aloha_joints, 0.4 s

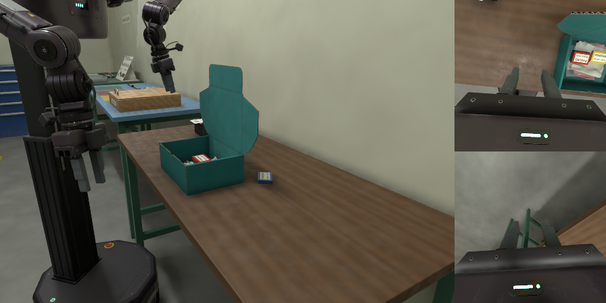R joints 68 74 -103 93 -50 -13 106, 427 -434 162, 14 -5 -99, 0 100 -5, 40. L joints 104 40 -128 136 -71 -22 49, 317 200 276, 15 16 -97, 72 -69 0, 40. Torso joints 945. Base. Camera 876 -947 446, -25 91 -33, 96 27 0
[1.808, 0.694, -2.241, 2.377, -1.244, -0.383, 0.851, 0.37, 1.193, 1.289, -1.800, 1.626, -0.864, -0.225, 1.855, 0.36, 0.945, 0.000, 0.000, 0.000]

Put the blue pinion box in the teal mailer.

[1.809, 0.691, -2.239, 2.374, -1.245, -0.380, 0.852, 0.37, 1.194, 1.287, -1.800, 1.621, -0.865, -0.222, 1.853, 0.36, 0.945, 0.002, -0.012, 0.035]
